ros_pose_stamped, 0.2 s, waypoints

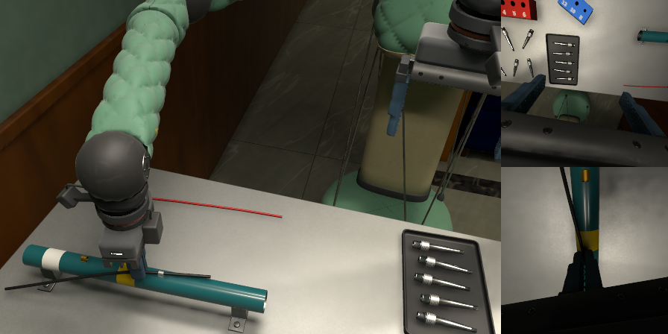R 1037 -348 931, 0 0 -100, -94 -34 0, 4. L 893 24 1192, 0 0 -100, 0 -100 0, 110. Camera 1381 -28 1515, -70 -28 -65, -37 93 1
right_pose: {position: {x: 1.0367, y: -0.3482, z: 0.9307}, orientation: {x: 0.817, y: -0.576, z: 0.000, w: 0.003}}
right_gripper: {position: 0.0039}
left_pose: {position: {x: 0.8930, y: 0.0239, z: 1.1923}, orientation: {x: -1.000, y: 0.000, z: 0.001, w: 0.002}}
left_gripper: {position: 0.1100}

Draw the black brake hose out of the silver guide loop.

right_pose: {position: {x: 1.0440, y: -0.3763, z: 0.9351}, orientation: {x: 0.811, y: -0.585, z: 0.004, w: 0.003}}
right_gripper: {position: 0.0000}
left_pose: {position: {x: 0.8931, y: 0.0239, z: 1.1923}, orientation: {x: -1.000, y: 0.000, z: 0.000, w: 0.001}}
